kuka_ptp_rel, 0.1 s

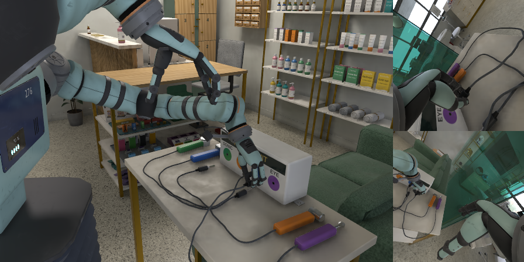R joints 114 64 -66 125 -129 114 -131, 393 -100 369, 0 0 -100, 100 0 0, 81, tips 13 -10 103, 18 89 104, 3 90 105. L joints 57 37 -42 82 88 -74 -3, 580 108 75, 11 7 -99, -46 89 1, 10, tips 13 -26 105, 17 -49 106, 4 -49 105. Torso joints 284. Camera 377 -576 503, 8 92 -38, 100 -8 0

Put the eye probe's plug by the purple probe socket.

L: PTP_REL {A1 0.35, A2 -1.06, A3 0.10, A4 -2.76, A5 0.05, A6 0.78, A7 -2.19}
L: GRIP(0.0)
